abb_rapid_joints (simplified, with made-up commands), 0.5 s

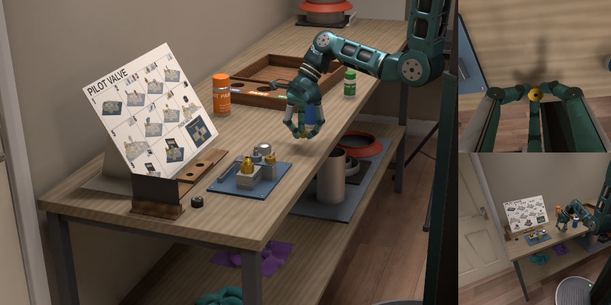R joints 64 -3 103 38 -84 109, 276 -250 899, 2 -3 -100, -99 -12 -2, 19, tips 0 -16 152, 16 9 152, -17 10 151. Torso joints 829. Base. Camera 1144 1322 1636, -35 -85 -40, -92 40 -3
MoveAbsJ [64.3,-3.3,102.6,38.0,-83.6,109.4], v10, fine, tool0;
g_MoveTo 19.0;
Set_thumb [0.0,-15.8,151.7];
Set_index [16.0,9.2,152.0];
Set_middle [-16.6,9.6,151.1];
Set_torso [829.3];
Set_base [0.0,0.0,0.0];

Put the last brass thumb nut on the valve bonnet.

MoveAbsJ [54.1,6.4,93.3,40.9,-87.3,98.5], v200, fine, tool0;
g_MoveTo 4.0;
Set_thumb [0.0,-2.5,144.8];
Set_index [-2.4,-1.4,141.6];
Set_middle [-0.6,0.6,142.2];
Set_base [-0.1,0.0,0.0];
